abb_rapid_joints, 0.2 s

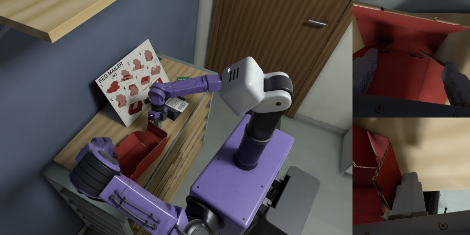R joints 73 42 94 87 71 94 13, 504 -137 931, -20 30 -93, -2 -95 -31, 0. L joints 129 13 22 100 127 42 117, 515 168 951, 7 -3 -100, 100 -2 7, 94. Torso joints 824. Base. Camera 3 406 1927, 37 -52 -77, -80 -60 2
T_ROB_R: MoveAbsJ [73.4,41.8,94.0,87.1,71.3,94.0,13.2], vmax, fine, tool0;
T_ROB_R: g_MoveTo 0.0;
T_ROB_L: MoveAbsJ [129.4,13.1,21.7,100.2,126.9,42.1,117.1], vmax, fine, tool0;
T_ROB_L: g_MoveTo 93.8;
Set_torso [824.1];
Set_base [0.0,0.0,0.0];

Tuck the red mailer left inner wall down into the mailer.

T_ROB_R: MoveAbsJ [73.5,40.9,94.0,86.4,71.3,94.0,13.4], vmax, fine, tool0;
T_ROB_L: MoveAbsJ [127.7,12.9,22.2,99.2,127.2,42.3,116.5], vmax, fine, tool0;
T_ROB_L: g_MoveTo 94.0;
